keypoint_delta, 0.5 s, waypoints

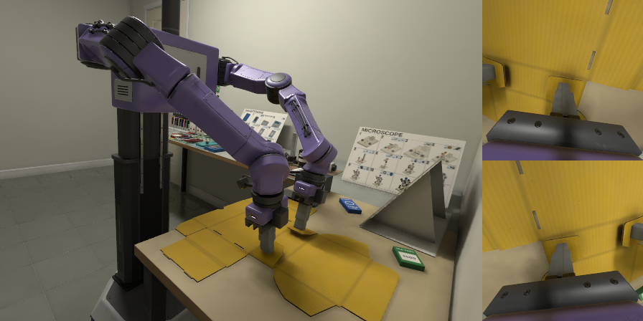R 92 333 519, 13 98 14, 67 -19 72, 0. L 198 332 635, -13 98 -14, 66 19 72, 0. Base. Camera 1106, 2 25 97, 100 -9 0

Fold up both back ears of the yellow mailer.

R500504500502500503502500502 L499503500499500498499500498 B500500499
